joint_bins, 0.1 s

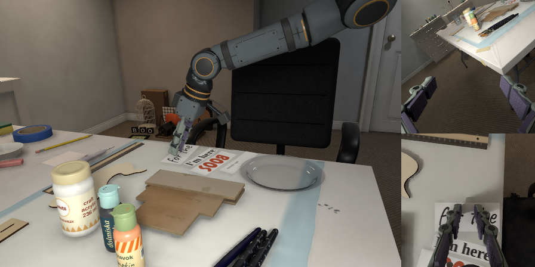R joints 18 47 40 42 -49 10, 458 -690 22, 29 -28 -92, -70 -72 0, 24. L joints 14 12 61 88 -70 54, 558 113 87, 37 -88 -30, -88 -22 -43, 106. Torso joints 756. Camera 665 -4 300, -35 -88 -33, -92 38 -4

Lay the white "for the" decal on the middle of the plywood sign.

129 128 128 128 128 128 0 128 128 128 128 128 128 255 128
